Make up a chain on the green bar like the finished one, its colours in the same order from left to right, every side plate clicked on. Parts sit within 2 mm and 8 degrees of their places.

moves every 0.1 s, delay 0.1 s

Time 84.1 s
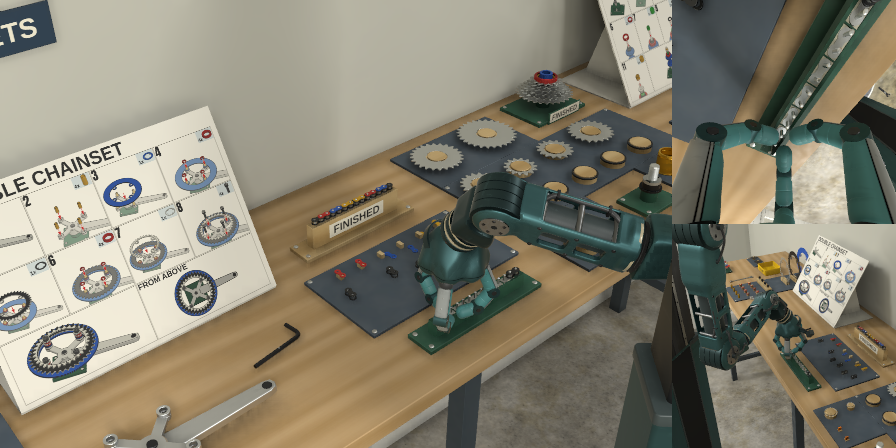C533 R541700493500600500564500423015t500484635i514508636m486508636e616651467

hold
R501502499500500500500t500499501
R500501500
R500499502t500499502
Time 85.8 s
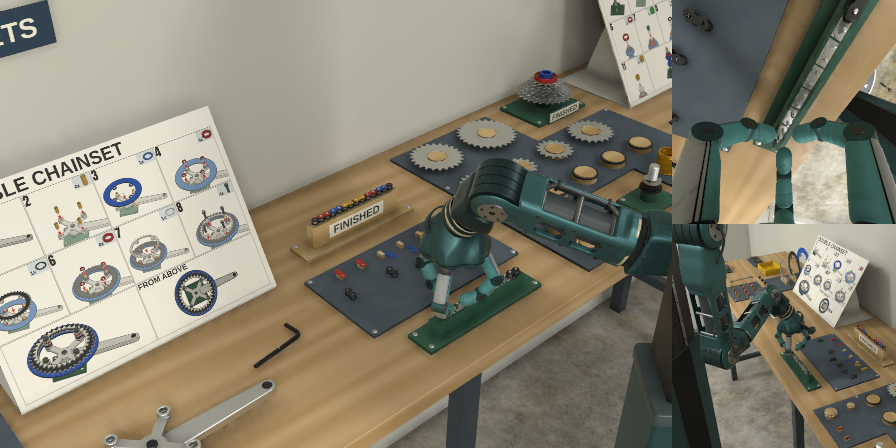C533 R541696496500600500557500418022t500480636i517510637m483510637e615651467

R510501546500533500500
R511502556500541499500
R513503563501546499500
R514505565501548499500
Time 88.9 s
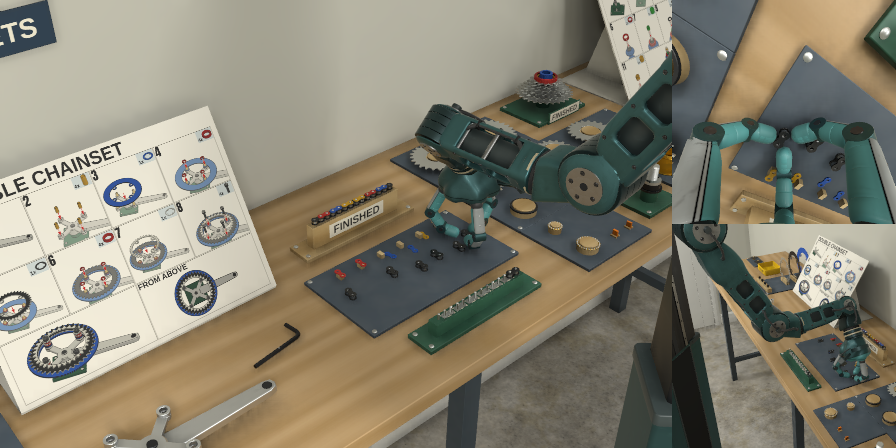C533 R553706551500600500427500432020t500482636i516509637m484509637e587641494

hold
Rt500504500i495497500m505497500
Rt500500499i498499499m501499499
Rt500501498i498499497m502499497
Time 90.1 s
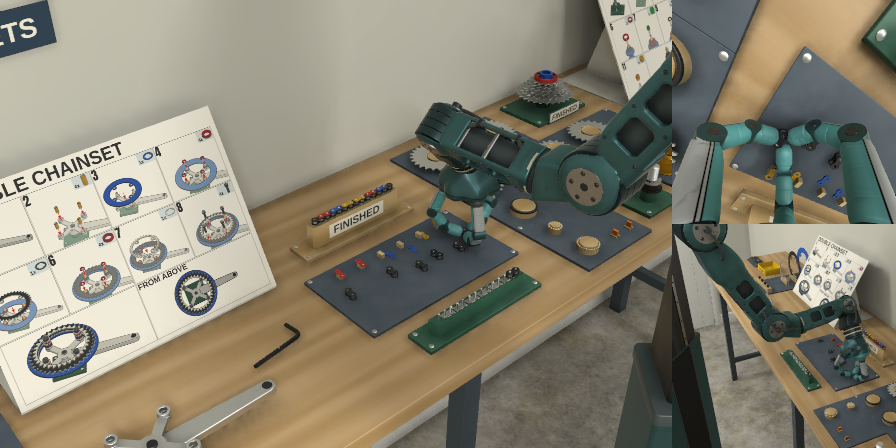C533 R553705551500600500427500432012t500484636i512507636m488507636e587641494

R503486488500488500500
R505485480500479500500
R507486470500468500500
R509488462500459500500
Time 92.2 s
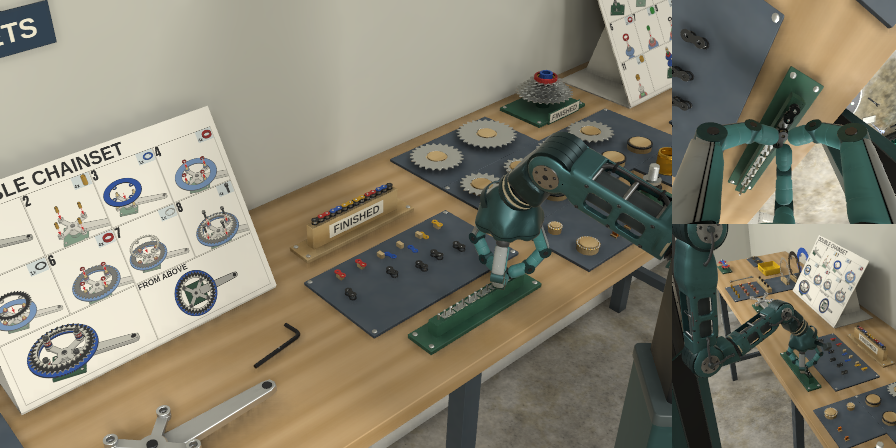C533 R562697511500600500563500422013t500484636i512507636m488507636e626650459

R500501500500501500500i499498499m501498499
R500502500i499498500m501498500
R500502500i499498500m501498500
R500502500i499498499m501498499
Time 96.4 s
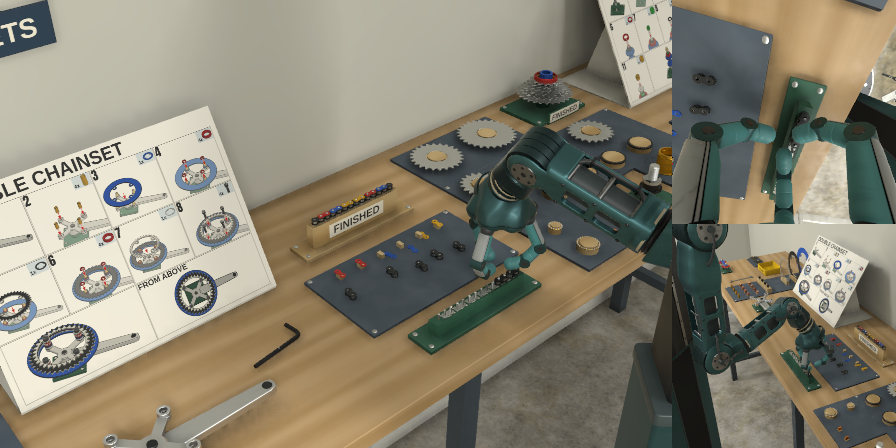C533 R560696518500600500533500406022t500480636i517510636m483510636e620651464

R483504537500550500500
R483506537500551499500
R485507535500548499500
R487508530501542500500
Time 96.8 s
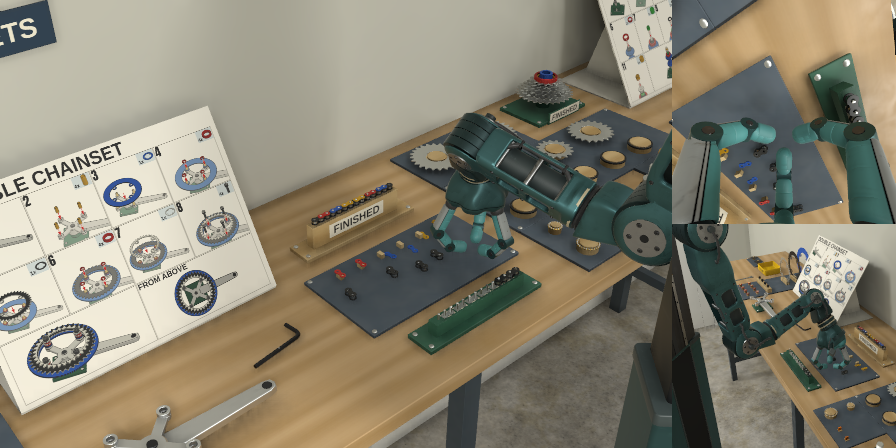C533 R552699535500600499454499411022t500480636i517510636m483510636e596647481

R490508523501531500500
R493507515500521500500
R497504508500512500500
R499502503500506500500
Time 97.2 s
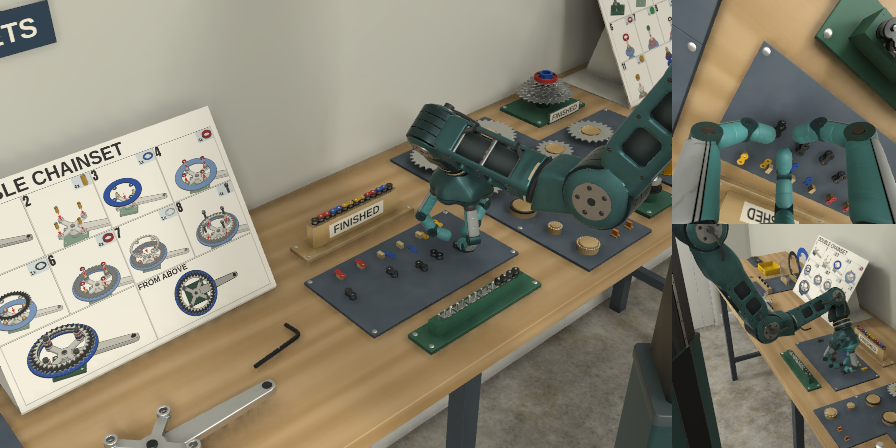C533 R548702543500600500427500431022t500480636i517510636m483510636e588643489

hold
hold
hold
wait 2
R500504500
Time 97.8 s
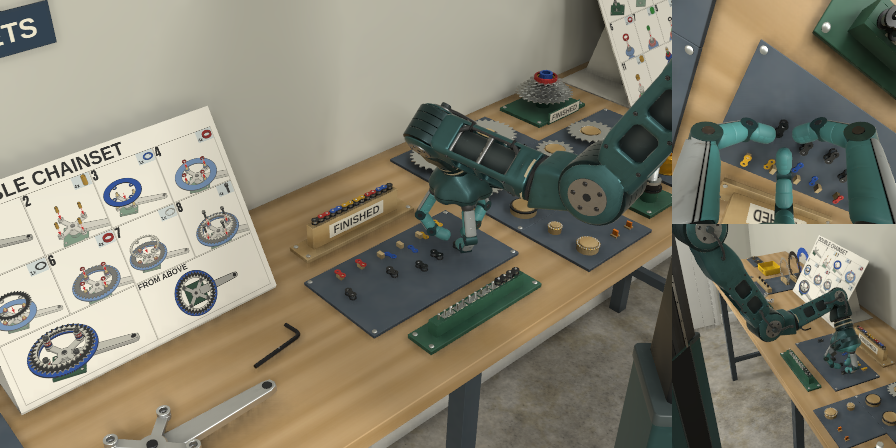C533 R548702543500600500425500434022t500480636i517510636m483510636e587642490

R501508500500501500500
R501509500500502500500
R500509500
R500506500
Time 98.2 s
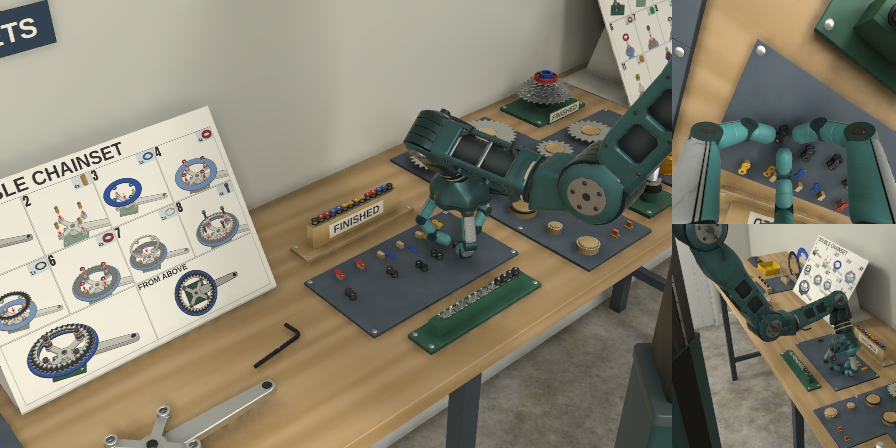C533 R549705543500600500424500435022t500480636i517510636m483510636e586642490

R500503500
hold
R500501500
hold
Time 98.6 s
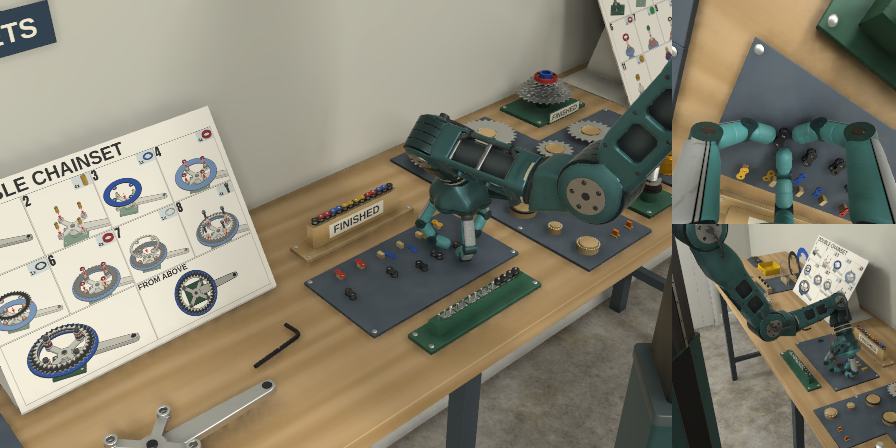C533 R549707543500600500424500435022t500480636i517510636m483510636e586642490

hold
Rt500503500i498499500m502499500
Rt500505500i496498500m504498500
Rt500505500
Rt500504500i496498500m504498500
Rt500504500i496498500m504498500
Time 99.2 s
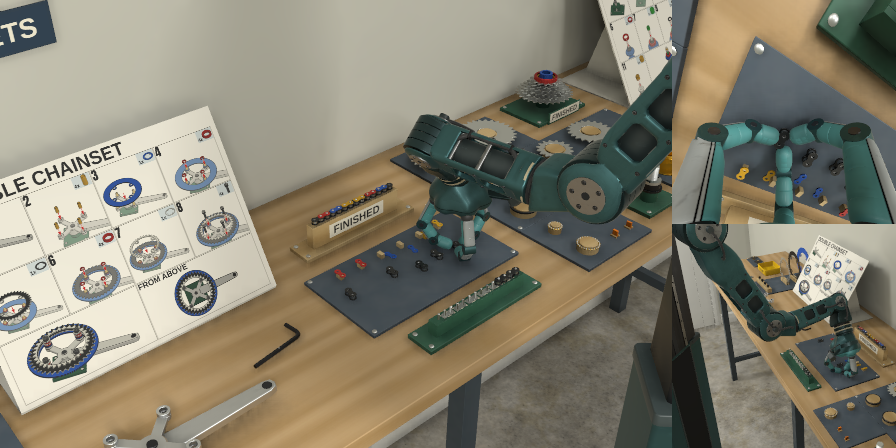C533 R548707543500600500424500435015t500485636i514508636m486508636e586642491

Rt500499500i499500500m501500500
Rt500500499i498499498m502499498
hold
Rt500503499i497498499m502499499
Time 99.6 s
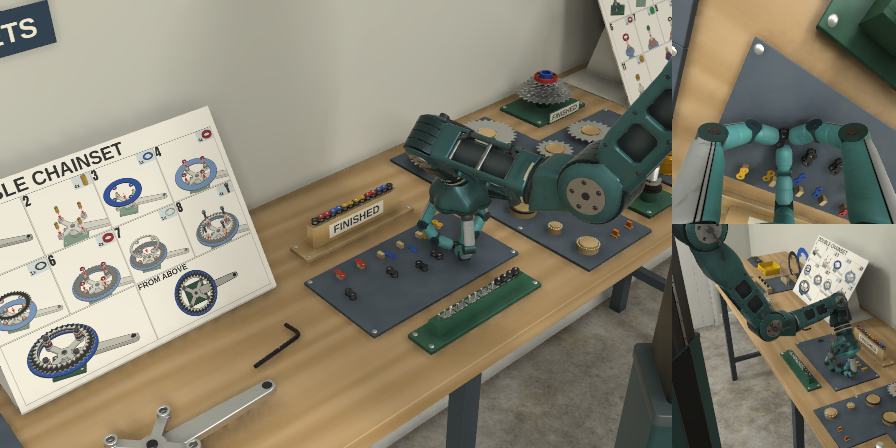C533 R548706543500600500424500435013t500485636i513507636m487507636e586642491

Ri498499499
hold
hold
R500499500
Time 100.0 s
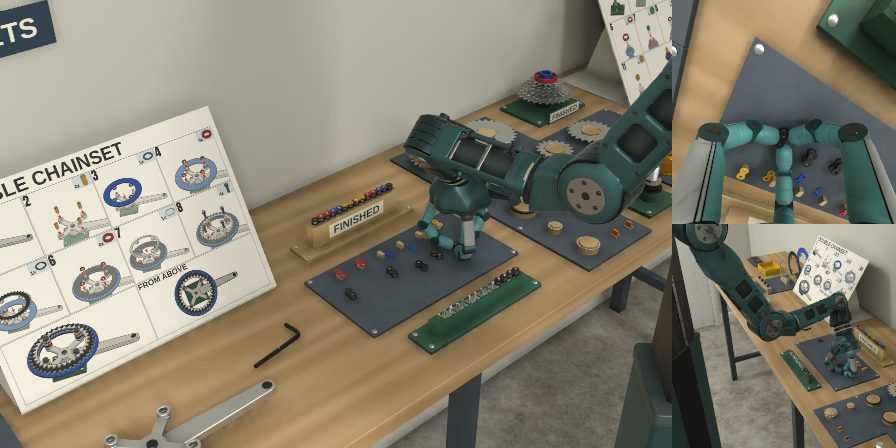C533 R549706543500600500424500435013t500485637i513507636m487507636e586642491

R500496499
R500492498500498500500
R501488496500495500500
R503486490500487500500
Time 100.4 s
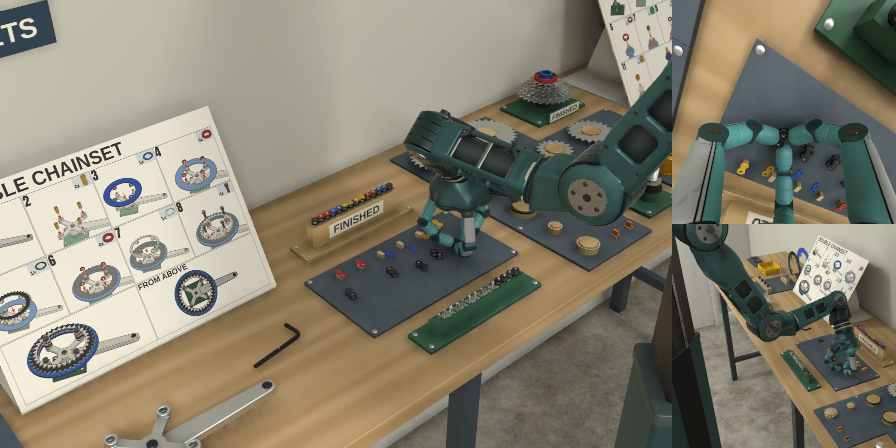C533 R549703542500600500426500432013t500485637i513507636m488507636e587643489

R505485482500479500500
R507486473500468500500
R508488466500459500500
R510491461500452500500
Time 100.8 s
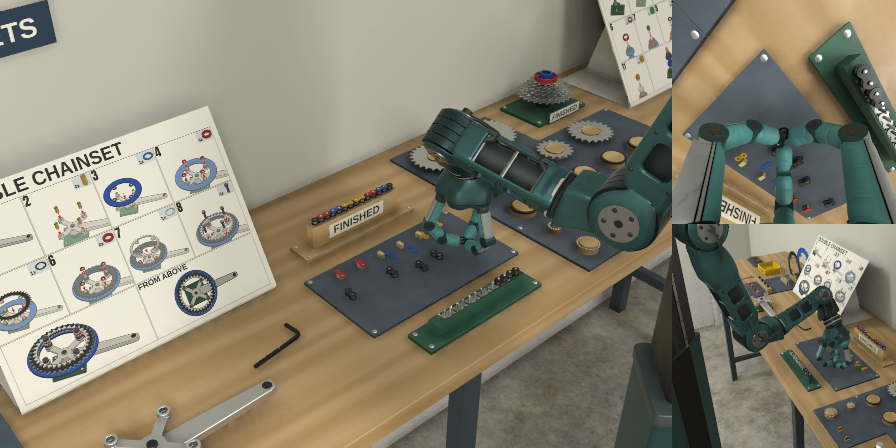C533 R551698534500600500455500410013t500485637i513507636m488507636e595647482

R511494458500449500500
R510498459500450500500
R509500463500454501500
R507501471499463501500
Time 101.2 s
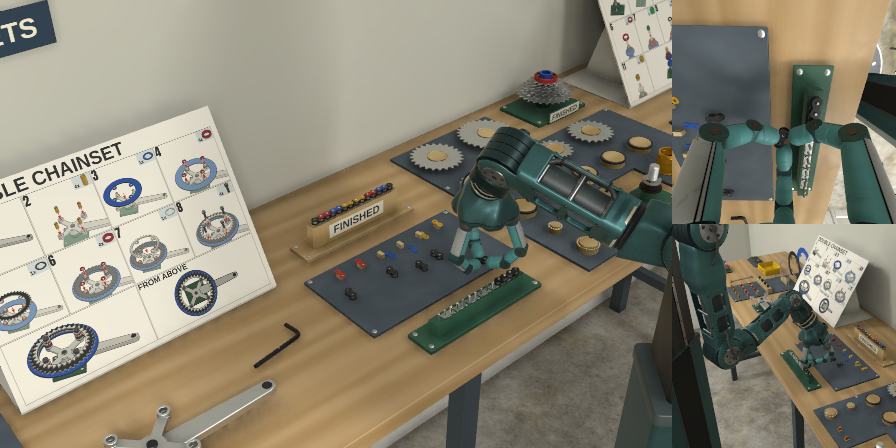C533 R556696514500600501534501406013t500485637i513507636m488507636e618651466

R505502478499473500500
R503502487500483500500
R502502493500492500500
R501501498499497500500
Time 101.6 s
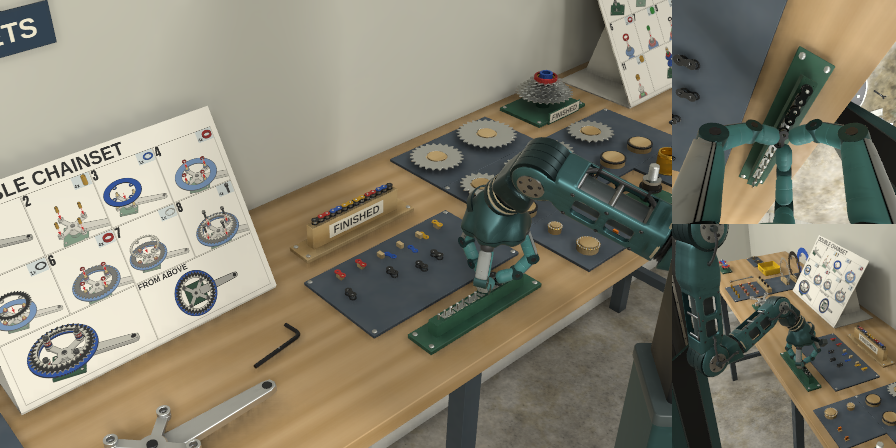C533 R557696508500600501559501419013t500485637i513507636m488507636e624650462

hold
hold
hold
hold
R500501499500501500500
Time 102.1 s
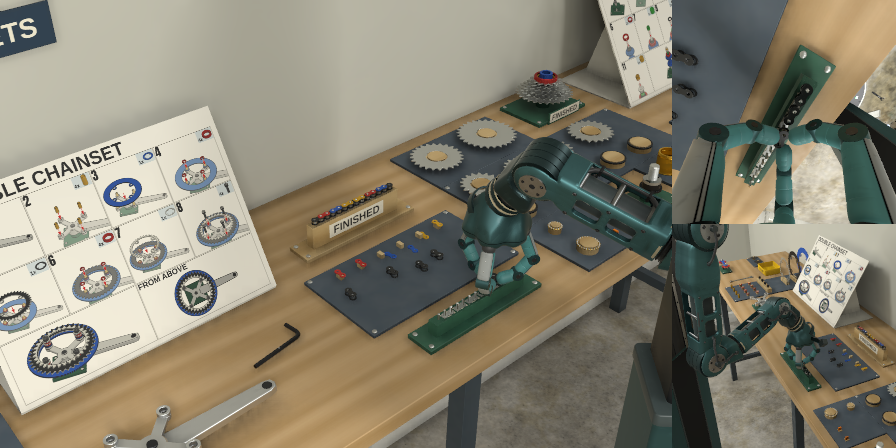C533 R557697508500600500560500420013t500485637i513507636m488507636e625650462

R500502499500502500500
R500503500500502500500
R500503500t500503498i499498499m501498499
hold
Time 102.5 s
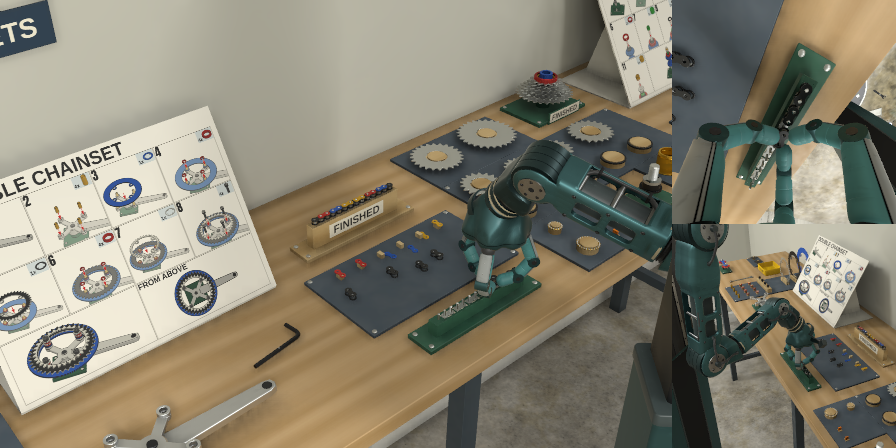C533 R557698507500600500558500419013t500485637i513507636m488507636e625650462

R500501500
hold
hold
hold
R500502500
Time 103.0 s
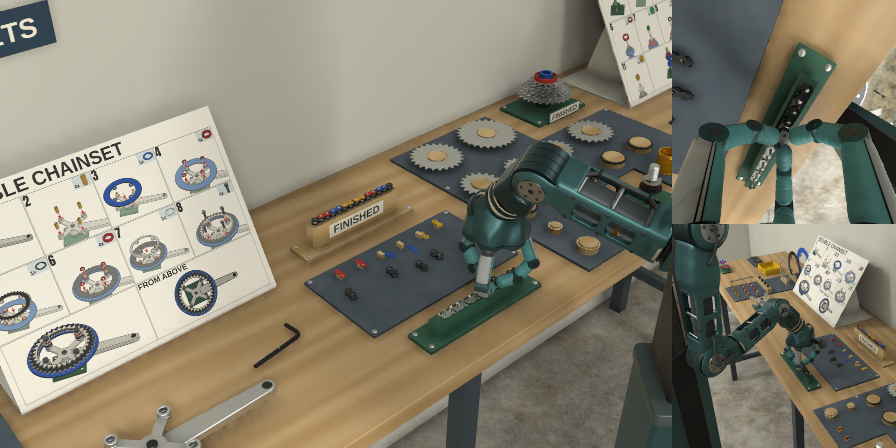C533 R557698507500600500558500419013t500485637i513507636m488507636e625650462

R500504500
R500505500
R500504500
hold
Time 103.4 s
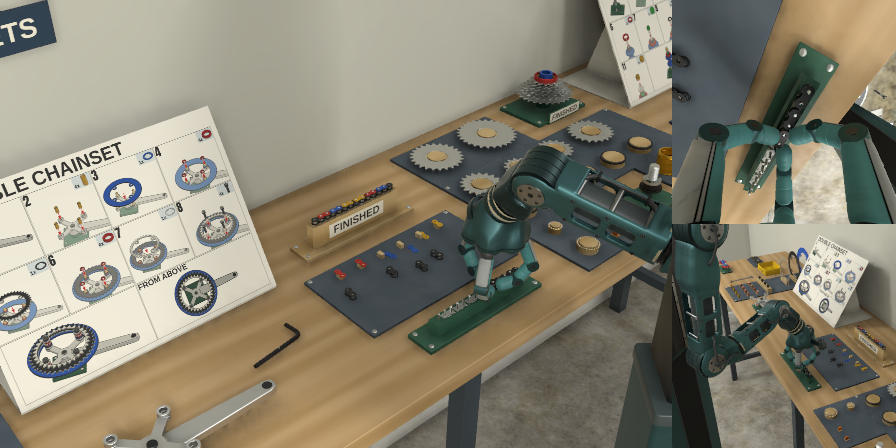C533 R557700507500600500558500419013t500485637i513507636m488507636e625650462

hold
R500500500
hold
Rt500502498i499498499m501499499
Rt500501500i500499500m500499500
Rt500499500i501500500m499500500
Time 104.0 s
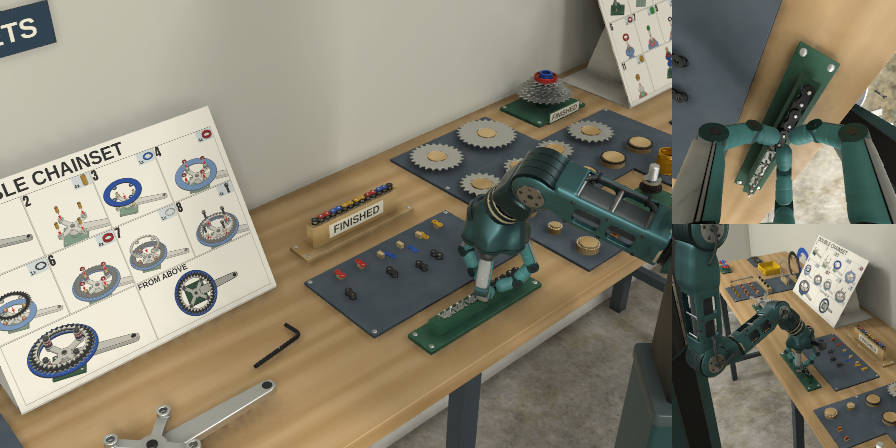C533 R557700507500600500558500419013t500485636i513507636m488507636e625650462

Rt500498500i501501500m499501500
Rt500498500i502501500m498501500
Rt500497500i503502500m497502500
Rt500497500i503502500m497502500
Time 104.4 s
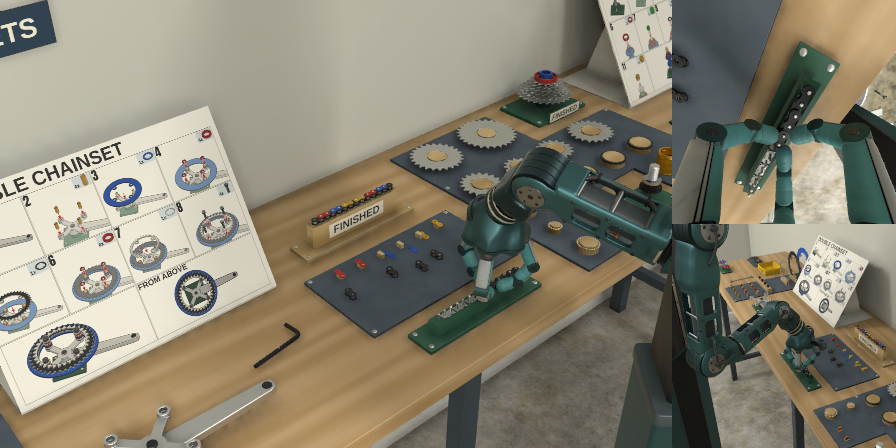C533 R557700507500600500558500419016t500483637i514508637m486508636e625650462

Rt500497500
hold
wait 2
R500499500
R500497500
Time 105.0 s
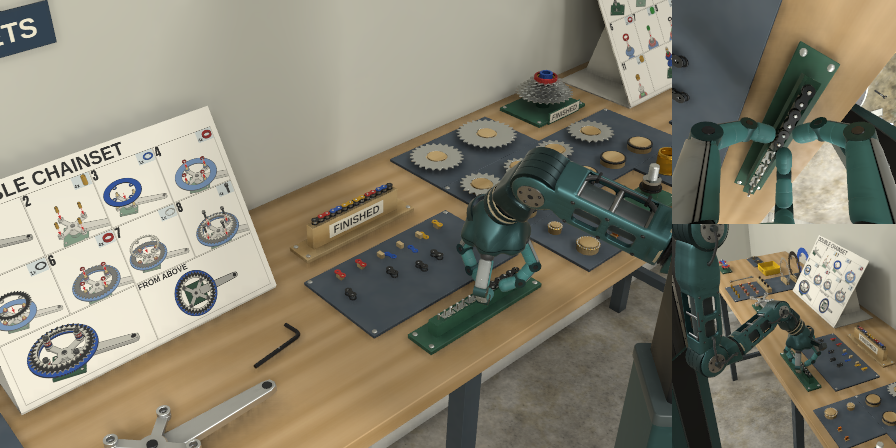C533 R557700507500600500558500419022t500480637i517510637m483510637e625650462

R500493500
R500491500500501500500
R498492503500504500500
R495495508500510500500
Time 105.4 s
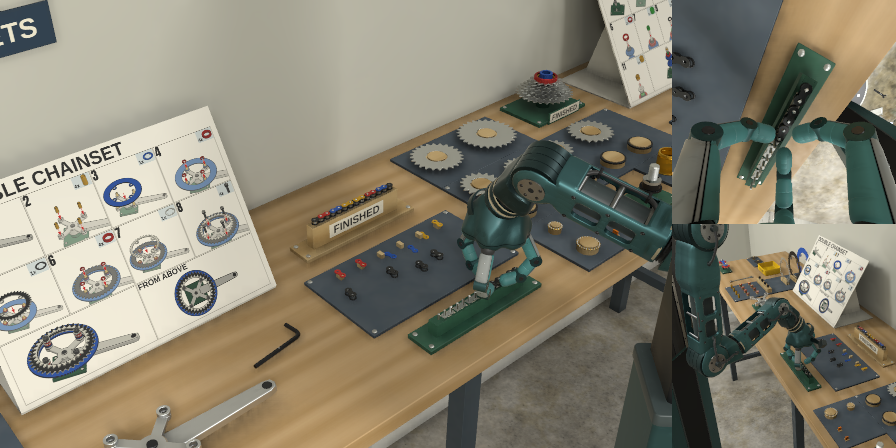C533 R557697508500600500556500417022t500480637i517510637m483510637e624650462

R491498515500520500500
R486500522500530500500
R482502530500540499500
R479503535500547499500
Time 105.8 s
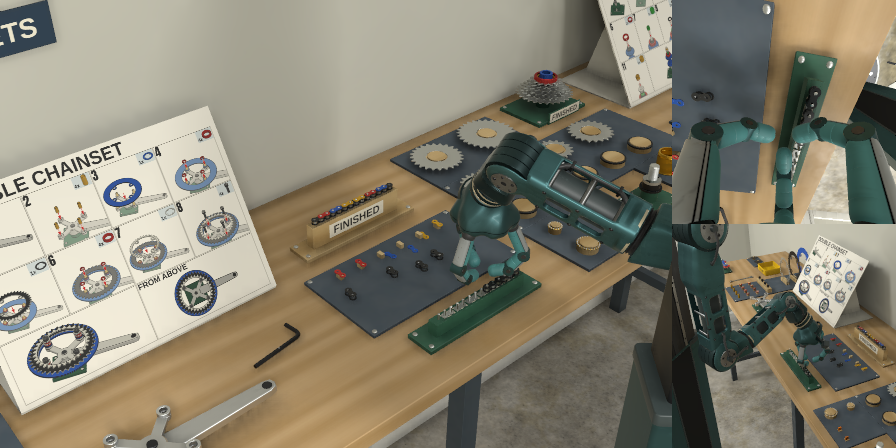C533 R552697517500600500517500401022t500480637i517510637m483510637e612651469

R477505537500550500500
R477507537500549500500
R480508533501544500500
R484508527501536500500
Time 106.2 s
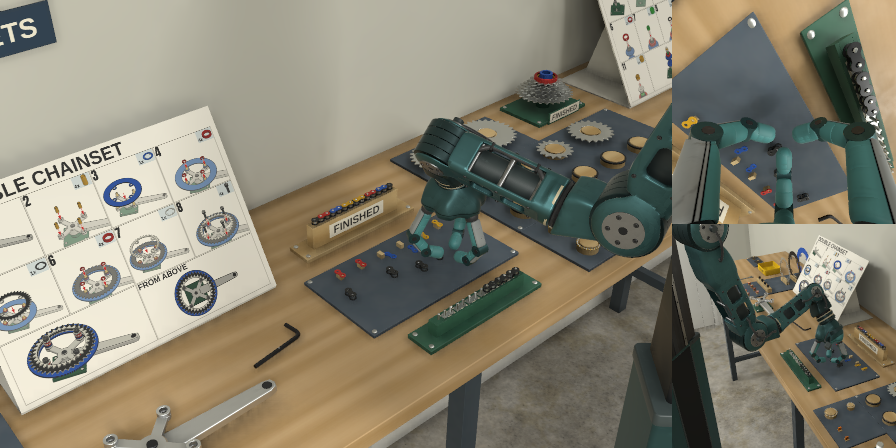C533 R543699531500600499456499410022t500480637i517510637m483510637e594647479

R490508518501524500500
R494506510500514500500
R498503504500507500500
hold
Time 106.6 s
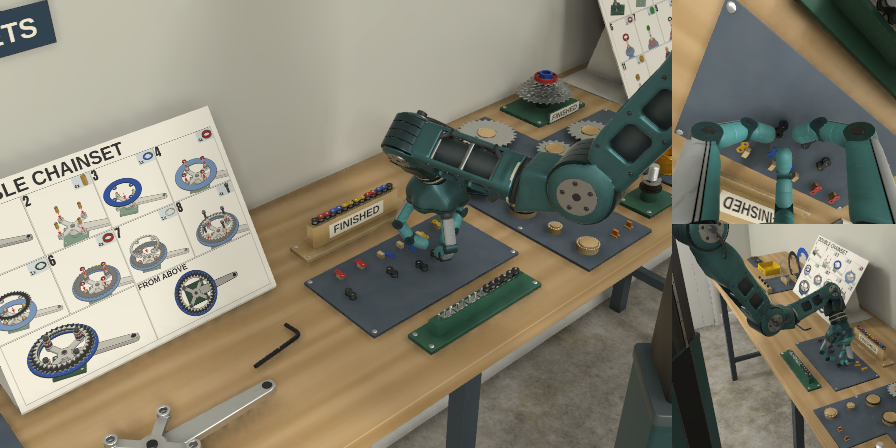C533 R539702537500600500429500430022t500480637i517510637m483510637e582641489

hold
hold
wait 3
R500504499
R500508499
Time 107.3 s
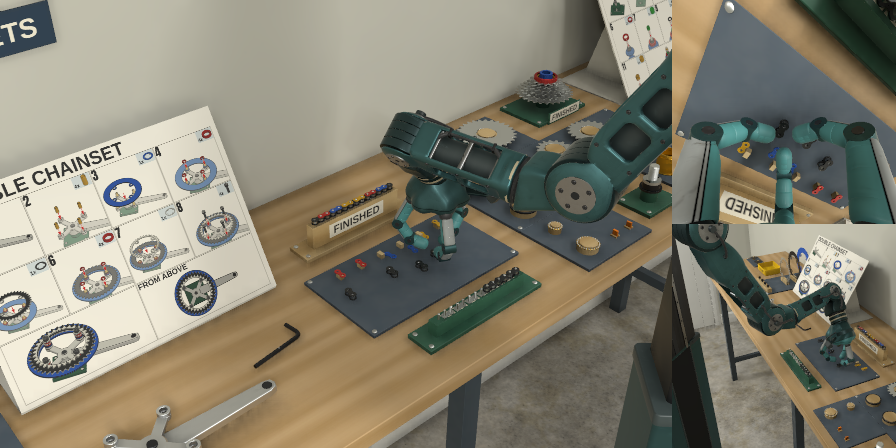C533 R539702537500600500429500430022t500480637i517510637m483510637e582640489

R501510499
R501508500
R501506500
R500504500
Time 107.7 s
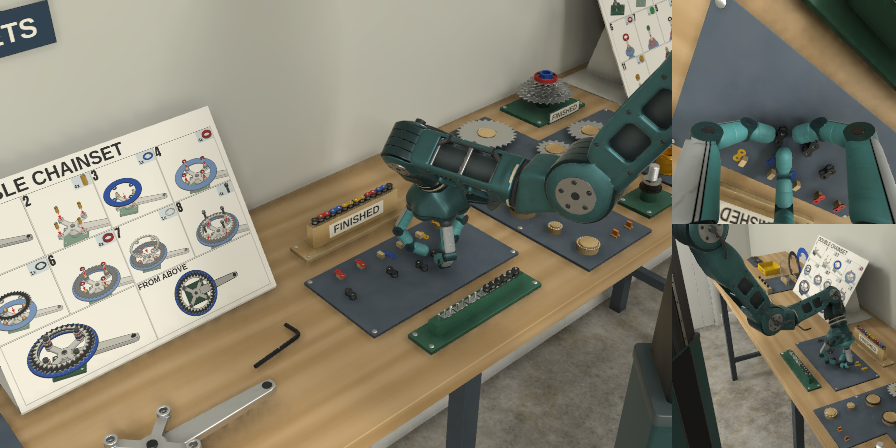C533 R539706537500600500429500430022t500480637i517510637m483510637e582640489

hold
hold
Rt500504500i498499500m502499500
Rt500506500i496498500m504498500
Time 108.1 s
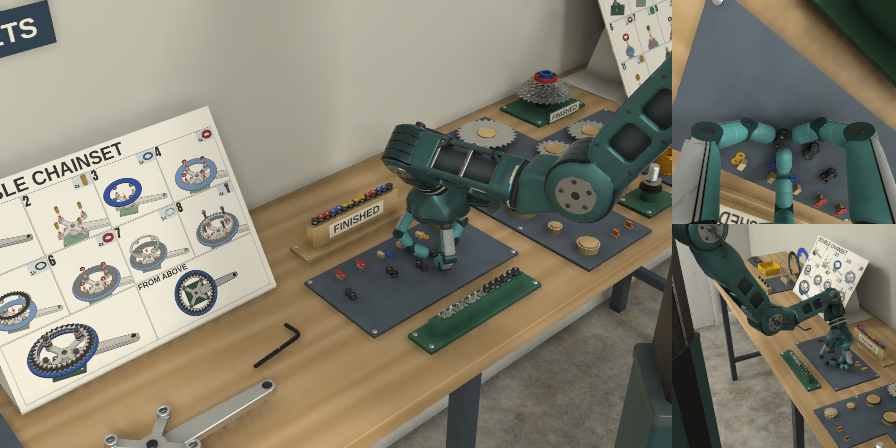C533 R539706537500600500429500430022t500481636i517510636m484509636e581640489

hold
Rt500504500i496498500m504498500
Rt500499500i496498500m504497500
Rt500500499i498499499m502499499
